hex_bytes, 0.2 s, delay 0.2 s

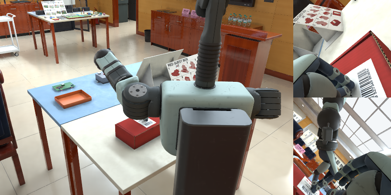R 105 701 1119, -62 60 50, -46 -80 39, 16, tips 13 25 105, 18 53 105, 3 54 105, -10 54 102. L 11 755 1220, 7 99 14, -43 15 -89, 0, tips 11 -37 102, 19 -40 105, 3 -41 105, -10 -42 102. Base. Camera 1629, 1 45 89, 100 -2 0

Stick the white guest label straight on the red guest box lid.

800800800800800800CDA800800800800800800800800800800800800879820805800800800FFF800800800800800800800800800800800800800800800
